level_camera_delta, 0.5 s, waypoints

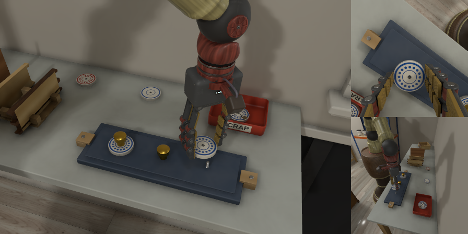R 75 484 453, -2 100 -1, -92 -2 -38, 58. Camera 585, 2 68 74, 100 -3 0

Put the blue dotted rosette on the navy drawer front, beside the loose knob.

R516533495500534499494
